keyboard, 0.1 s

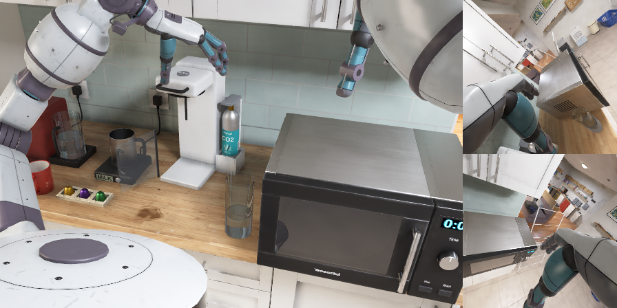R 222 199 572, 0 100 0, 86 0 50, 119, tips 21 -14 152, 30 130 154, 6 130 155. L -85 340 977, 18 95 25, -98 20 -6, 119, tips 21 14 152, 30 -130 154, 6 -130 154. Camera 822, 1 50 87, 100 -2 0

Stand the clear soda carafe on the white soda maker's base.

L> d7 f15 w3 i2 e4
